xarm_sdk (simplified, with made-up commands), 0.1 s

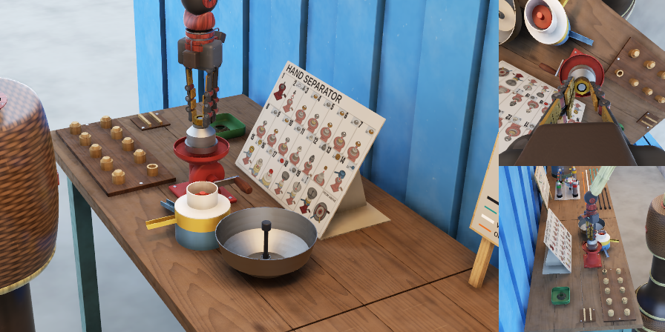R 573 99 204, -1 0 -100, -58 81 0, 31. Camera -122 -1538 956, 40 80 -45, 90 -44 1
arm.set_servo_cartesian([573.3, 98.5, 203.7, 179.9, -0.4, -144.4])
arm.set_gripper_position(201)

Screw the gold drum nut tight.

arm.set_servo_cartesian([573.4, 99.5, 204.2, 179.9, -0.5, -147.9])
arm.set_gripper_position(137)
